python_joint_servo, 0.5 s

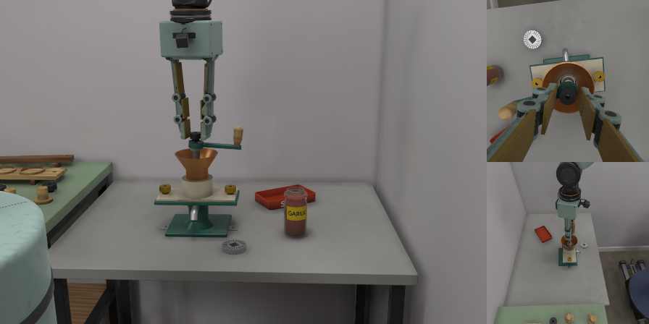R joints 59 44 99 0 37 1, 444 -683 248, 0 0 -100, 86 50 0, 37. Torso joints 150. Base. Camera -550 45 512, 72 -64 -27, -66 -75 -1
arm.servo_j([1.025, 0.765, 1.736, -0.006, 0.641, 0.022])
arm.gripper.move(0.037)
torso.move(0.150)
base.move(0.000, 0.000, 0.000)

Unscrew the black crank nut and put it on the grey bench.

arm.servo_j([1.025, 0.766, 1.734, -0.005, 0.644, 0.539])
